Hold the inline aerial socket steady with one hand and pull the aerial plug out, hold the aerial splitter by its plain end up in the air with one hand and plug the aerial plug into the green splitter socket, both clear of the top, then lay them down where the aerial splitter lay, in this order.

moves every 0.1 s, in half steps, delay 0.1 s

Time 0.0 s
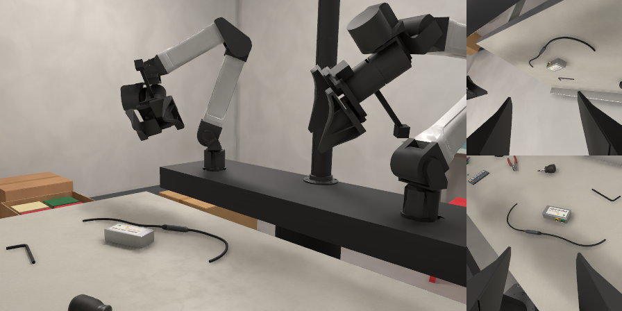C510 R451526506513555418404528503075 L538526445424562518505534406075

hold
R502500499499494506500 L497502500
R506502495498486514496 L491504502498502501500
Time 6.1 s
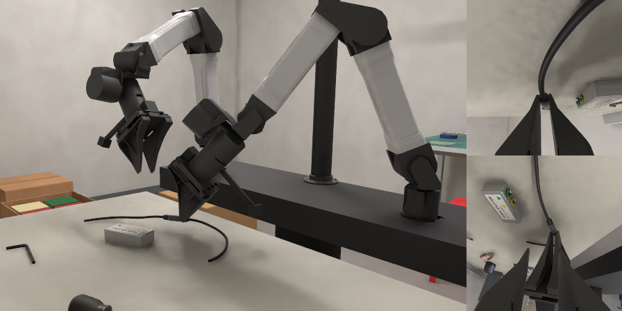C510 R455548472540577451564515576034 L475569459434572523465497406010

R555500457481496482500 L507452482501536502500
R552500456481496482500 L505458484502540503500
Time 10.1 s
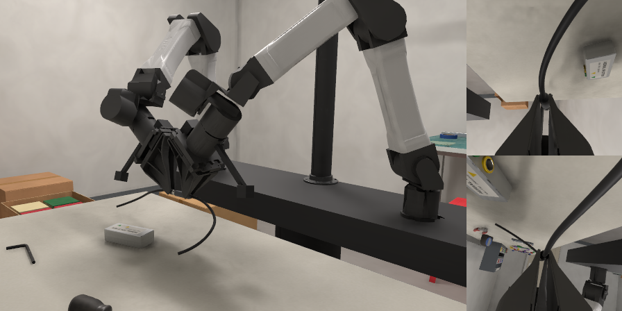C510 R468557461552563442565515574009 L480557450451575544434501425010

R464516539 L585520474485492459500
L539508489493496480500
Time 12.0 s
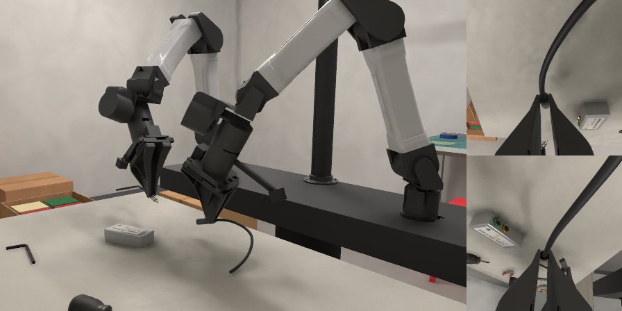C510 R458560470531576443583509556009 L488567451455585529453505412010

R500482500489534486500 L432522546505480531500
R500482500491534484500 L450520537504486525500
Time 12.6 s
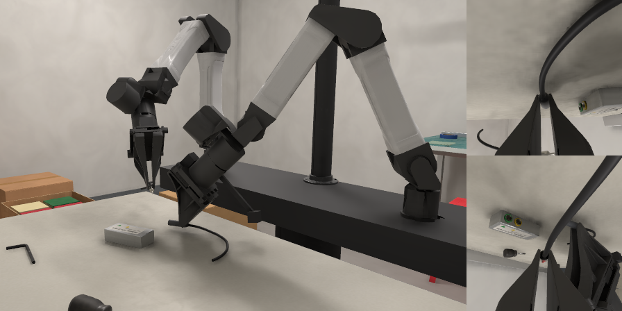C510 R457556471520567429596500527009 L474573460434571523466498406010

R507496490489534486500
R507498490493522490500
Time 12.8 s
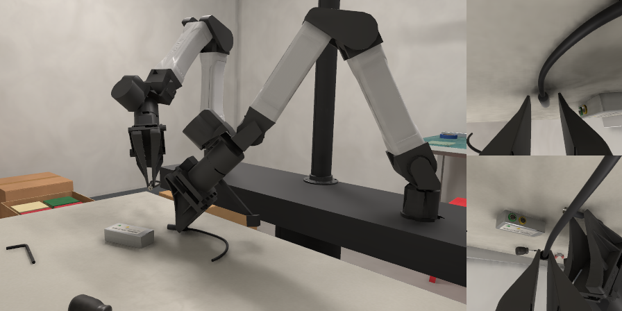C510 R458554470513564424599495512009 L474575460433571522466497406033

hold
hold
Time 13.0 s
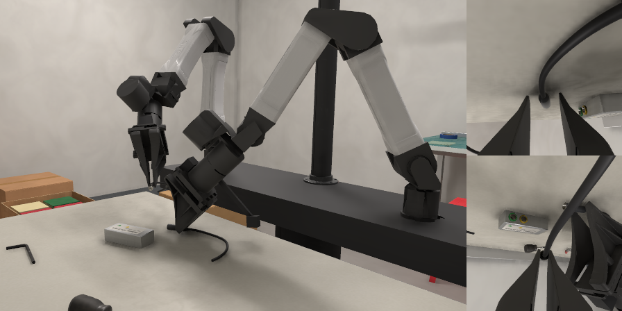C510 R458554470509562422600492505009 L474575460433571522466497406033

hold
R506500491496514495500 L500486497500498500503
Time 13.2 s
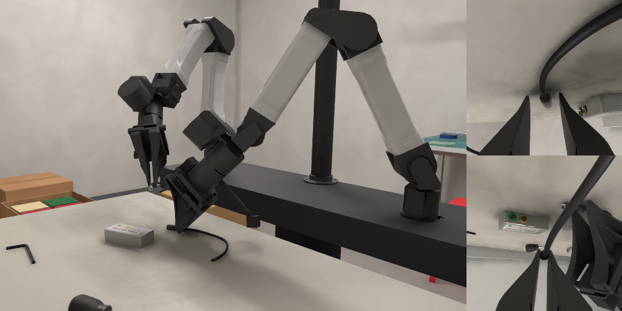C510 R459554469508561421600491503009 L474575460433571522466497406033

R511502484493526490500 L501468494500500500509
R516502481492534486500 L493452490500502497500
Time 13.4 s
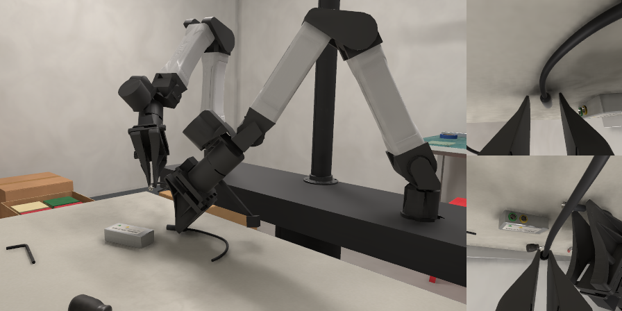C510 R459554469507561421600490501009 L474574460433571522466497406035

R517502482492534486500 L483446480498504494509
R518500484490536487500 L466456461494508489500
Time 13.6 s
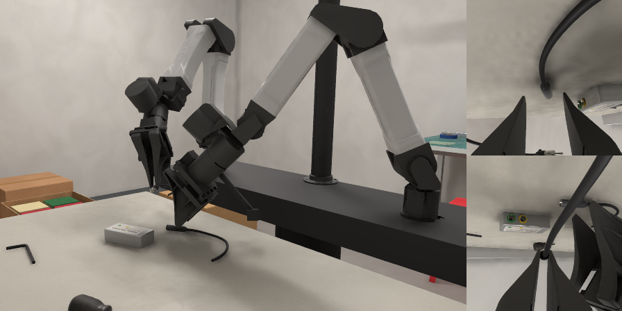C510 R460555467501559419599486490009 L474570459434571522466498406042

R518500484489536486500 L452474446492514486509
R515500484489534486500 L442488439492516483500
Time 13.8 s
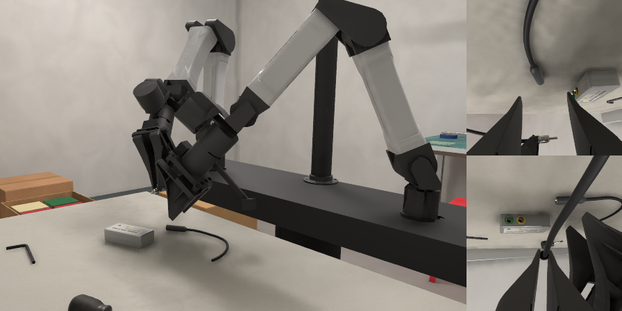C510 R462555466494557418596481480009 L471565456436574523464497407051

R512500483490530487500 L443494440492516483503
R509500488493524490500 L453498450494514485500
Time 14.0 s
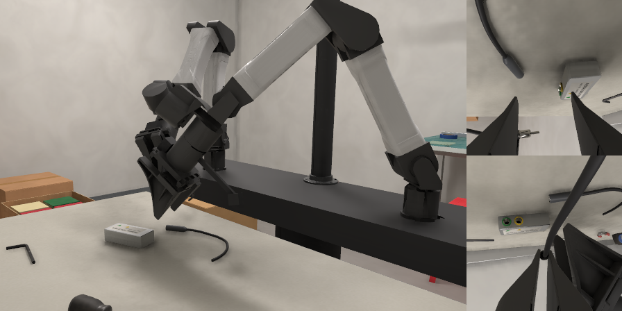C510 R464555464487555417592476469009 L465564450441577524459497409060

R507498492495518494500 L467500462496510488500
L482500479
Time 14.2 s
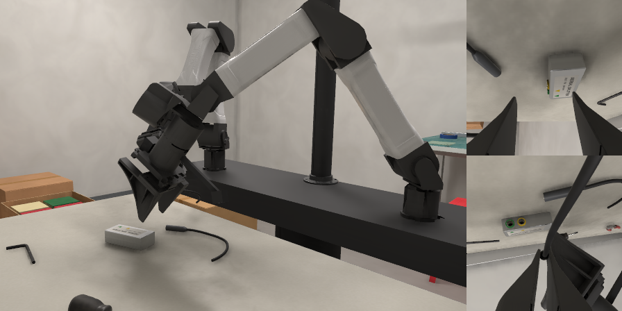C510 R465555463482553417588472462009 L460563445446581525454497411063

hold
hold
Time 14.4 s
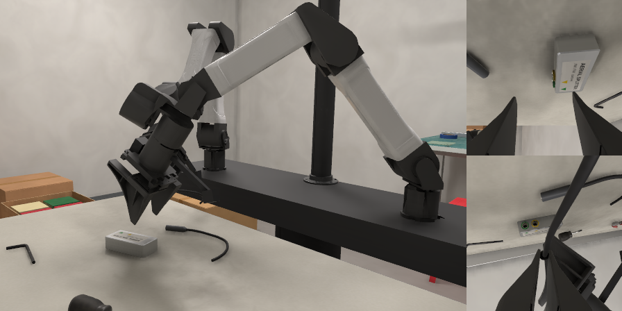C510 R465555463479553418586470459009 L458563443449582525453497412063

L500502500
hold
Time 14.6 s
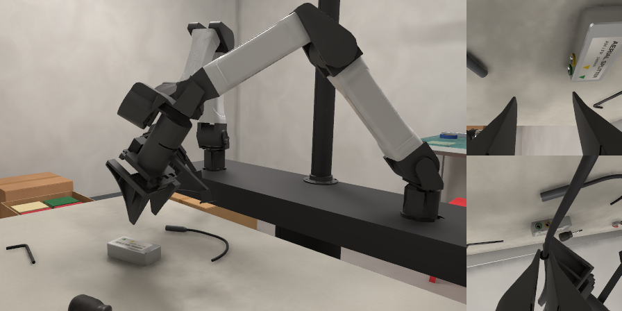C510 R465555463479553418586470459009 L458563443449582525453498412063

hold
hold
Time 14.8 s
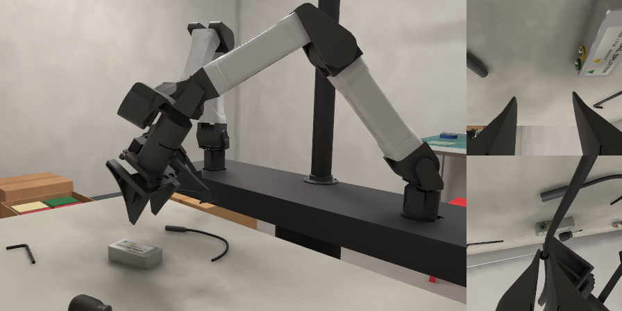C510 R465555463479553418586470459009 L458563442449582525453497412063

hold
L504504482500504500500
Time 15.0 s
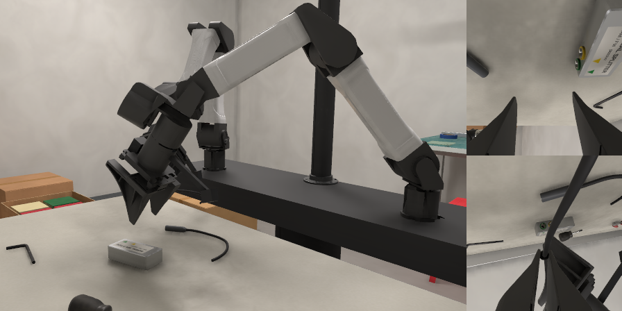C510 R465555463479553418586470459009 L458563442449582525453497412063

L509506461500506500497
L517508432502510499500
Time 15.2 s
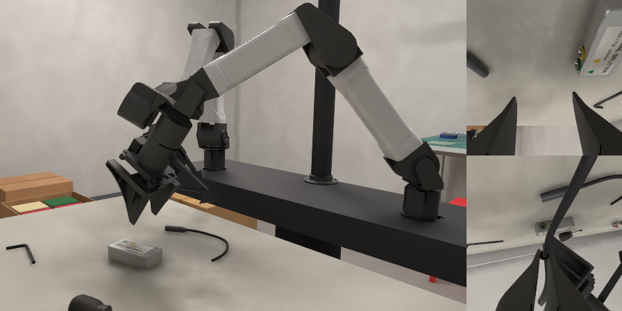C510 R465555463479553418586470459009 L458563441449582525452497412063

L523506413502512499500
L525502409503512500500
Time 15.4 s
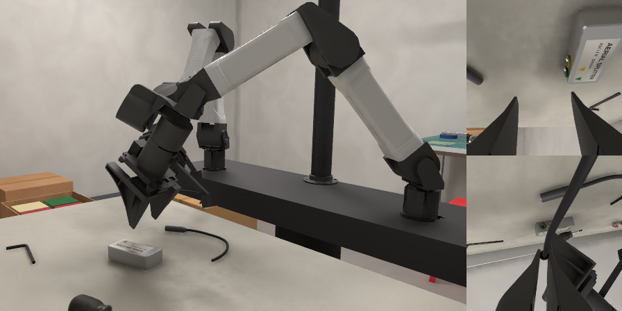C510 R465555463479553418586470459009 L459564436450582527450498413060

L523504420503510500500
L517514445
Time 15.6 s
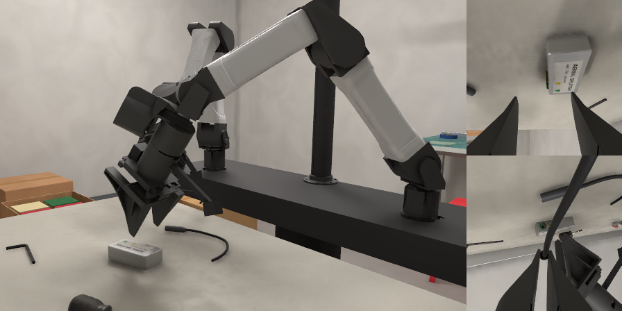C510 R465555463479553418586470459009 L462564427451582529446498416060

L509524471502504499497
L503532490500502500497
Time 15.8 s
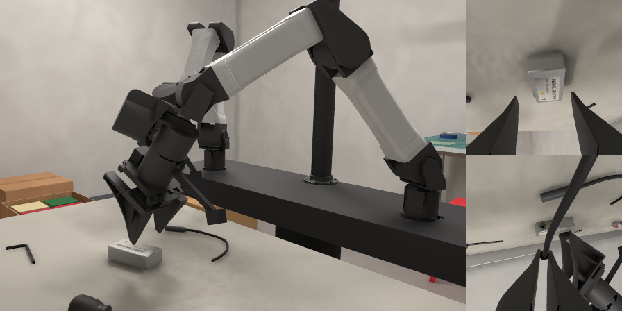C510 R465555463479553418586470459009 L464565421451582531445498417060

L499538496
L499538498500500500500
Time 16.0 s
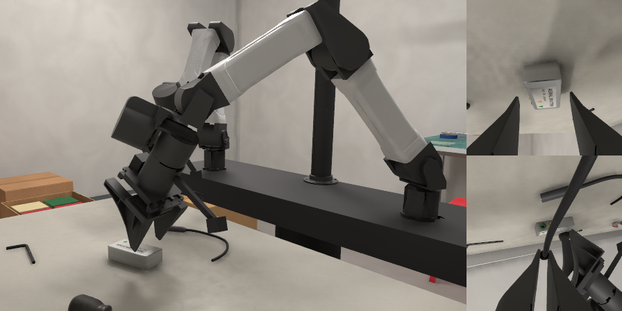C510 R465555463479553418586470459009 L464568420452582531444499417057

L500534500
L501522502
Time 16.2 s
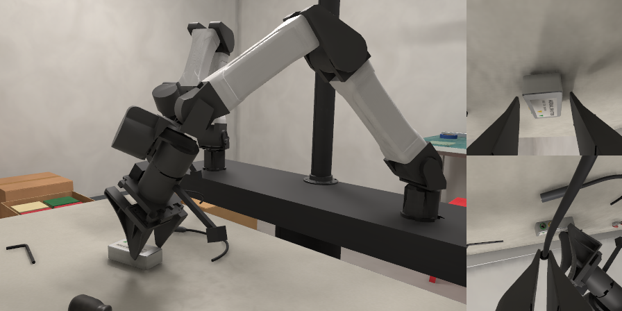C510 R465555463479553418586470459009 L464572419452582531444499417057

L501510502
hold
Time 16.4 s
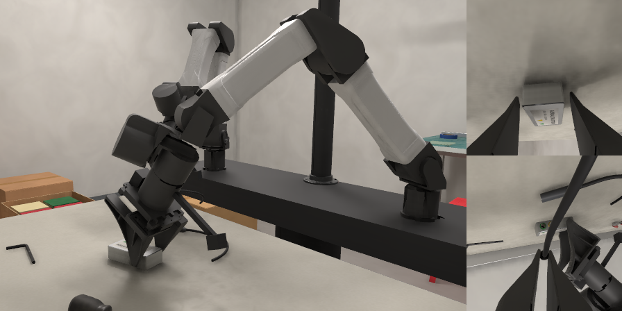C510 R465555463479553418586470459009 L464574420452582531444499417057

hold
L500502500500500500460
L500502500500500500460
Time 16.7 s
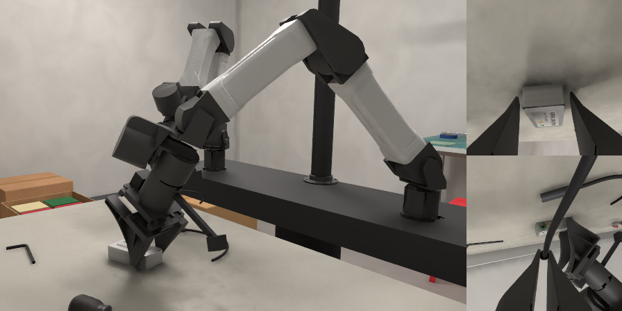C510 R465555463479553418586470459009 L464574420452582531444499417057

L500502500500500500460
L500502500500500500490
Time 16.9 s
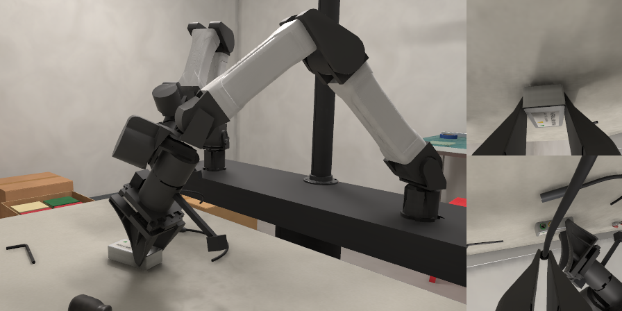C510 R465555463479553418586470459009 L464574420452582531444499417041

L500502500500500500490
L500502500500500500490
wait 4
R496500491497502500500 L501486504
R491500482 L504470512
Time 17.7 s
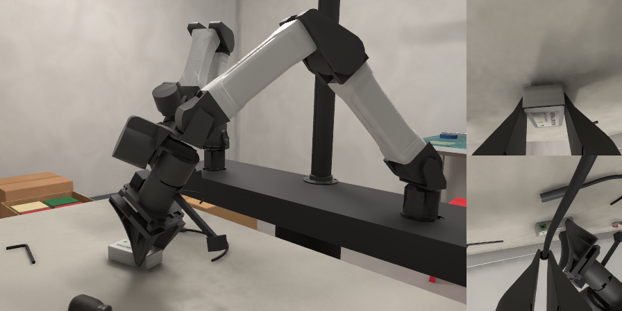C510 R465555463479553418586470459009 L464574420452582531444499417041

R488500477 L504452525500498500500
R486498478497500500500 L499440538500494503500
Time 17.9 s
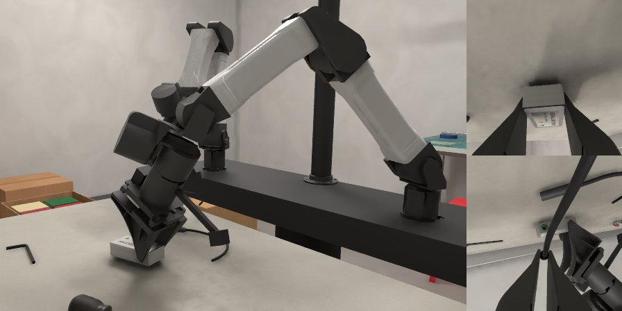C510 R464555461479552417586470459009 L465571421453582531444499417041

R488500481 L497438550500490503500
R490500483 L501440554500488500500
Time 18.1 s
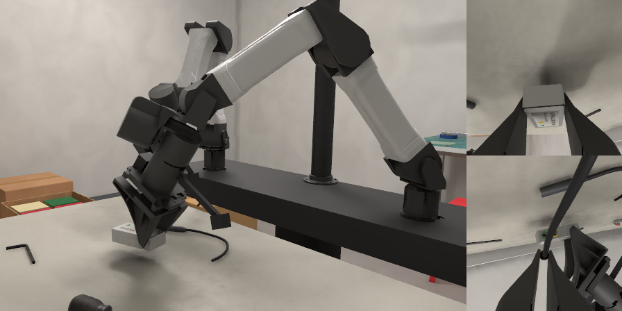C510 R463555459479552417586469459009 L465566425452582530446499416041

R492498483498500501500 L502450546500490500500
R492498483 L502462536500492500500
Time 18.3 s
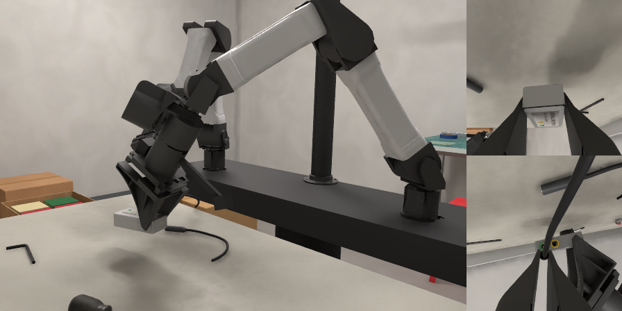C510 R462556458479552417586469459009 L465561430451583528450499414041

R491498484 L500478523
R492498486 L499488508
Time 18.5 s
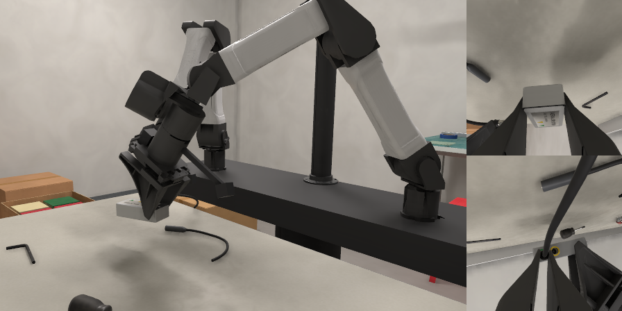C510 R462555456479552417586469459009 L465558433450583526452499413041

R494498489
hold
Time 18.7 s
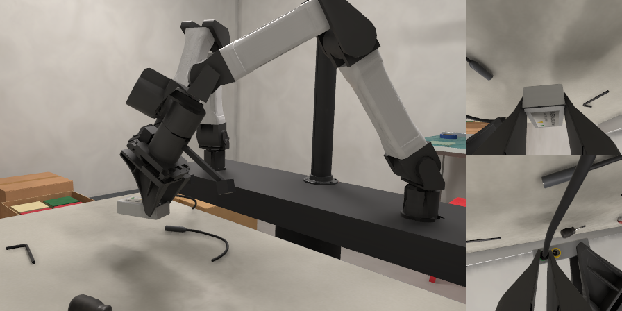C510 R461555455479551417586469459009 L465557433451583526452499412041

hold
hold
R498500494499500498500
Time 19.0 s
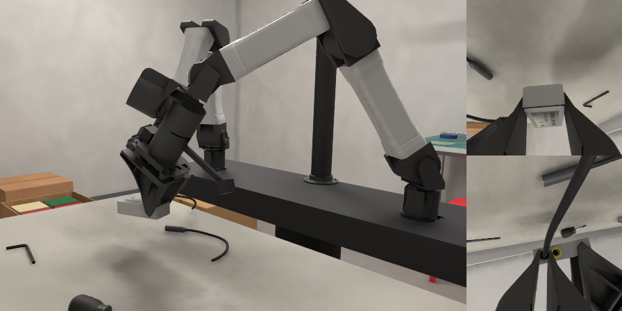C510 R461555455479551417586469459009 L466557433451583527452499412041

R497500490499502498500
R496500488
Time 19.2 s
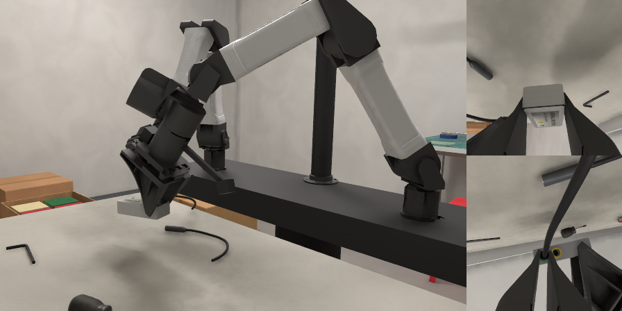C510 R461555454479551417586469459009 L465557433451583527452499412041

R493500488497502500500
R496500488
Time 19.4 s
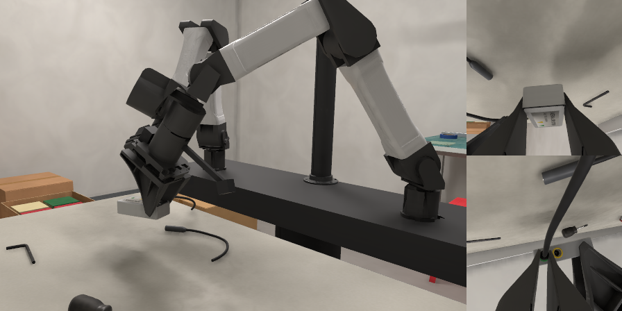C510 R460556453478551417585469458009 L465557433451583527452499412041

R496498488
R494498489
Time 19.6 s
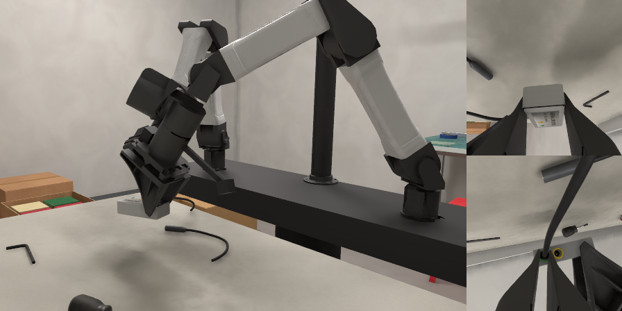C510 R460556452478551417585468458009 L466557433451583527452499412041

R496498488
R496500491
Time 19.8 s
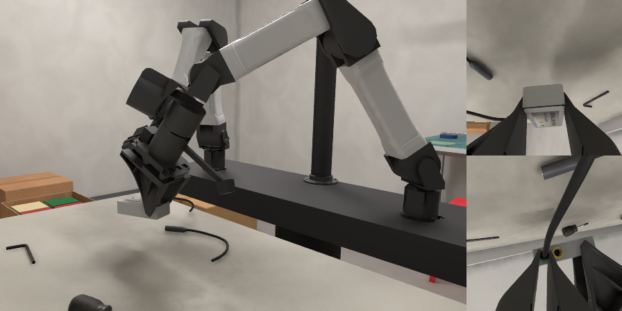C510 R459556451478550417585468458009 L465557433451583527452499412041

R494500492
L497496500
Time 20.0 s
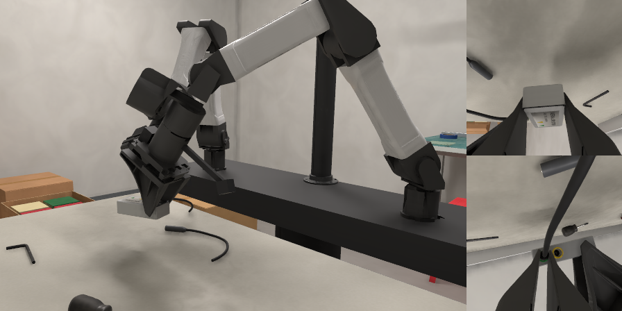C510 R459556450478550416585468459009 L465557433450583526452499412041

hold
hold
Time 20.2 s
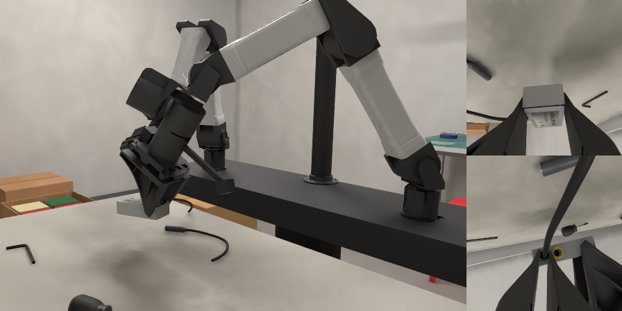C510 R459556450479550416585468459009 L465557433450583526452499412041

R489484488492502503500 L510498520508504497500
R480470477486504508500 L524502539514510489500
R471454464477506512500 L539504556522514483500
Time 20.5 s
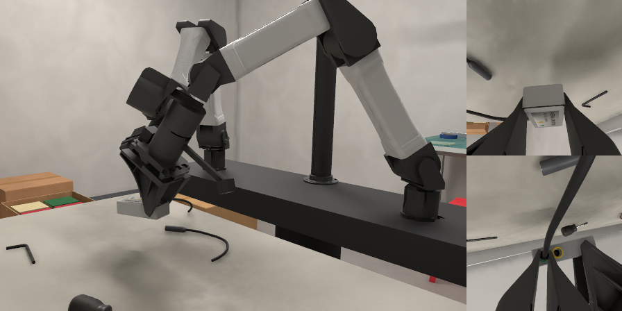C510 R459555450479550416585468459009 L466557434451583526452499412041

R461436451469508515500 L556506575530518477500
R453414443463512520500 L572508593540522473500
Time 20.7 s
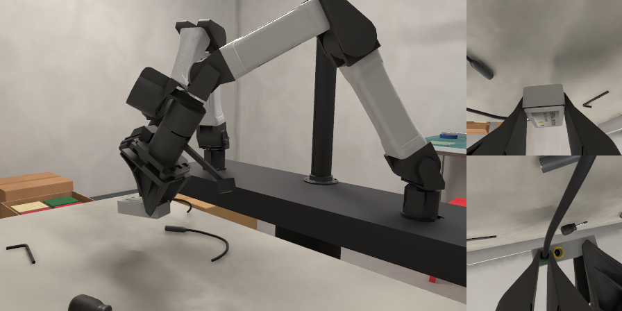C510 R458555449478549416586468459009 L466557435452583527451500413041

R444392435455514523500 L588508614551528467500
R435374426447516527500 L601506629559530461500
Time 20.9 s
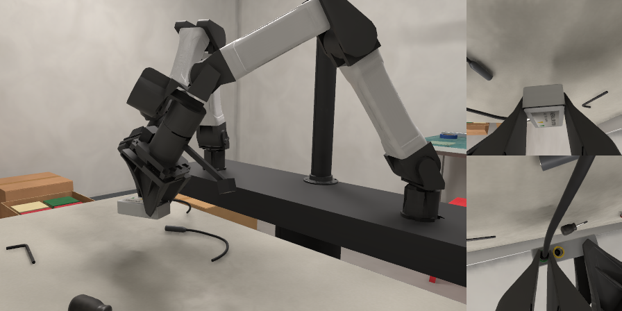C510 R457555448478549416585468459009 L466557435452583528451500413041

R430356420440516530500 L612502641564532455500
R428346417435518533500 L621498649569534451500
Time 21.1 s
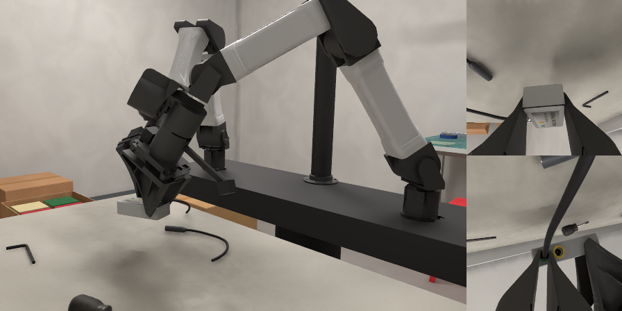C510 R456555447478549416585468459009 L467558436452583529450501414041

R429342418433518535500 L626496653570534450500
R430342420 L628496652
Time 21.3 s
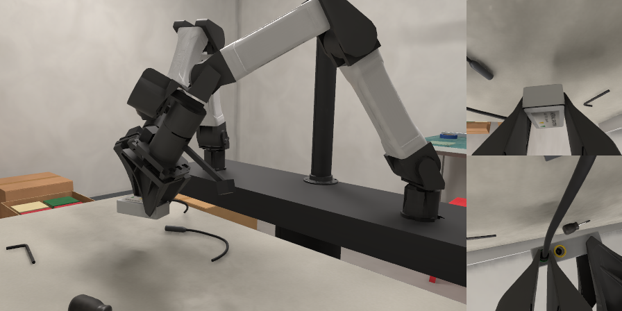C510 R456554446477548416585468459009 L467558437453583529449501414041

L628496652572532449500
hold
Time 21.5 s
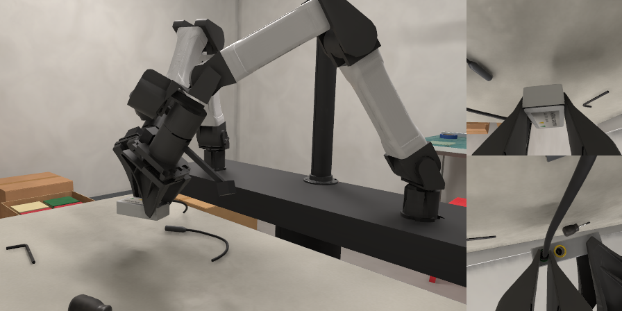C510 R455555445478550416586469459009 L467558437452583529449501414041

R433338423429520533500
hold
R433342423431520531500 L624492647569534451500
R443364430439516528500 L607496627561530457500
R455390439450514523500 L588502604549524466500
R465414449460512520500 L565502581538520474500
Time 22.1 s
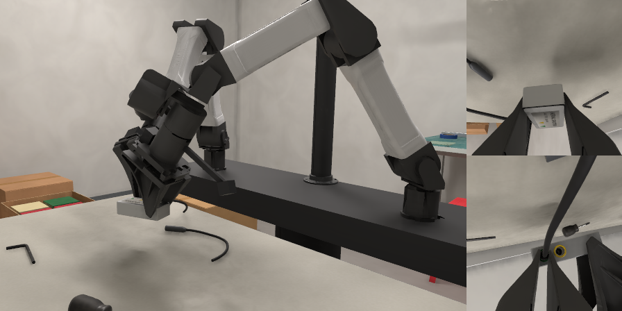C510 R456555446478550416586469459009 L467558436452583528450501413041

R476438461471508514500 L545504557527514480500
R485460474479506508500 L524500532517508490500
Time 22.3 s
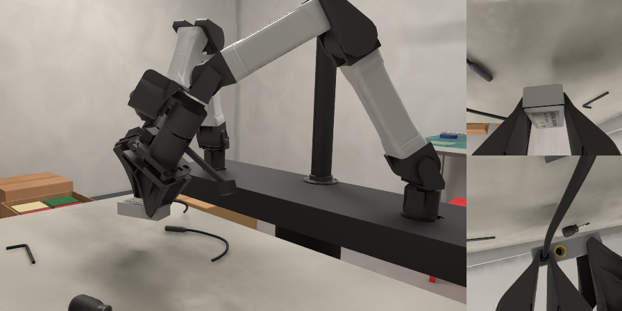C510 R456555446478551417586469459009 L467558436452583528451500413041

R494482489490504503500 L505498506506502498500
R504504505499500498500 L487494480496496505500
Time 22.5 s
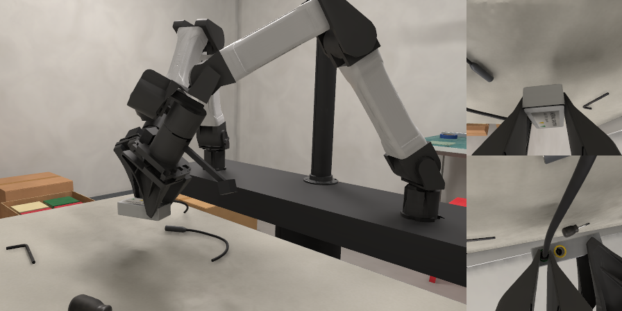C510 R457556446479551417586468459009 L466558435452583526451500413041

R512520516508498494500 L472490459488490511500
R514522519511498494500 L470488460487490512500
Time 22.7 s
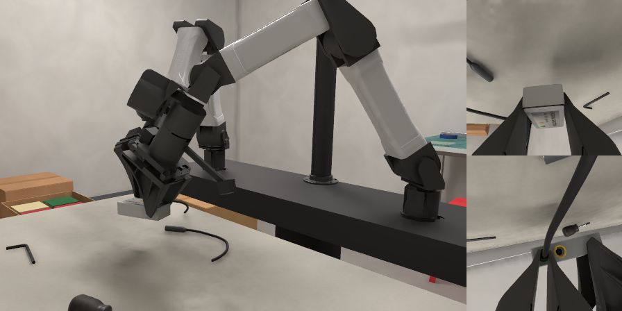C510 R457556446479551416586468459009 L466558433451583525452498412041

R514522519 L472488466
R514524519
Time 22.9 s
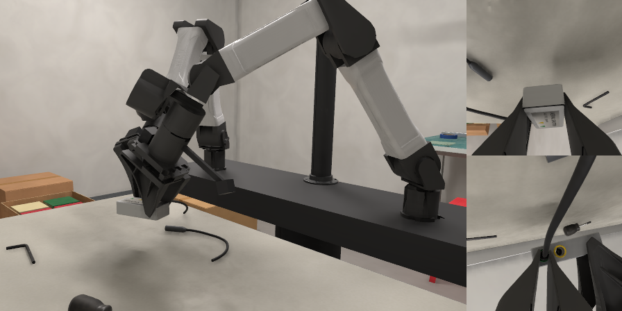C510 R457556446479551416586468459009 L465558433450583525452498412041

hold
R513522518 L476490471
R506512508505498496500 L485494486495496506500
R498502501500500500513 L494498499501500502500
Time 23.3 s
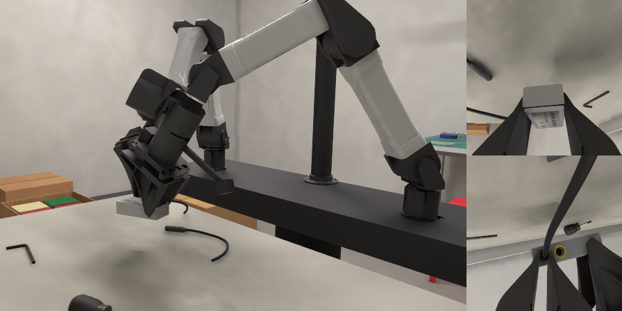C510 R457556446478550416586468459009 L465558433451583525452498412041

R499500498 L497498502503500500500
R502500499499500498500
